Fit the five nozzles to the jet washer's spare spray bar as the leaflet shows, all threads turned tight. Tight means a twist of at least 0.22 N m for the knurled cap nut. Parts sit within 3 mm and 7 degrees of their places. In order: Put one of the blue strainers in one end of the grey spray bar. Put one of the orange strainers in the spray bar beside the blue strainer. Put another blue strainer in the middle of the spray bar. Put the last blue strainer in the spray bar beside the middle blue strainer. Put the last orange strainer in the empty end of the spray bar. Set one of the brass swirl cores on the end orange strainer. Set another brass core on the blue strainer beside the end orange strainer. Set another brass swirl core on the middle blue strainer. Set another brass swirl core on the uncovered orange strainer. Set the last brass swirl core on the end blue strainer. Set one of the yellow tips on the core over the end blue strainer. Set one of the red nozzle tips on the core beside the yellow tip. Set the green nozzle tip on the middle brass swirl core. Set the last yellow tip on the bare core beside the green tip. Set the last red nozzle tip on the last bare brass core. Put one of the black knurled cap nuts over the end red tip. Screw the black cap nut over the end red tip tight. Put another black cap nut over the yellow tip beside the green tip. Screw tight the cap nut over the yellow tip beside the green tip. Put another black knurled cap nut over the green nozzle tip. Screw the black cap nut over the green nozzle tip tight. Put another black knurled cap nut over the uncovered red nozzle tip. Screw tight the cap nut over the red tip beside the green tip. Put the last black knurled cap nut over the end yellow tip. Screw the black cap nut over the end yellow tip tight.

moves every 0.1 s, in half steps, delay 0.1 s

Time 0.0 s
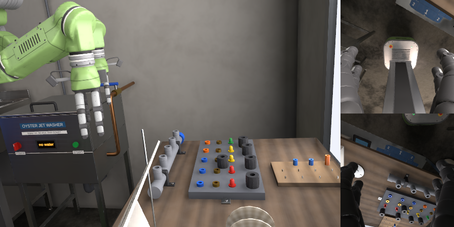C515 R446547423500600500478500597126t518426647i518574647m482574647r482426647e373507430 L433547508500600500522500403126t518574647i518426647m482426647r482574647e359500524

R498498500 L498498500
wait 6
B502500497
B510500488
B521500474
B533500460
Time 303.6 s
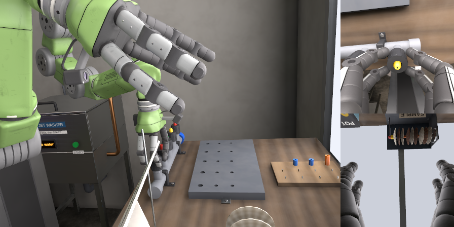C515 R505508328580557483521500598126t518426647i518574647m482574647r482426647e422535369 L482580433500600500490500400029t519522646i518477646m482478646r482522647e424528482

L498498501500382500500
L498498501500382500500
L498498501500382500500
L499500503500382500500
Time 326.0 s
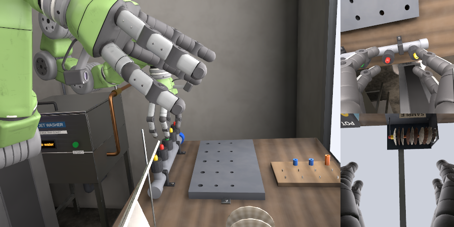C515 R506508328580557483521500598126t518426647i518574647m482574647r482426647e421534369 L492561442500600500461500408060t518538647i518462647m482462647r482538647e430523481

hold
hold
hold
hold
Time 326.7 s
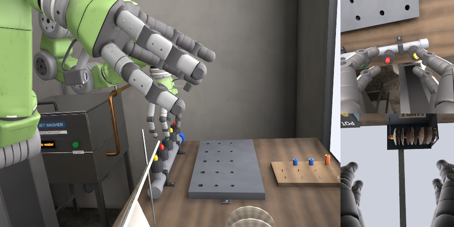C515 R505508328580557483521500598126t518426647i518574647m482574647r482426647e421534369 L492561442500600500461500408060t518538647i518462647m482462647r482538647e430523481

done
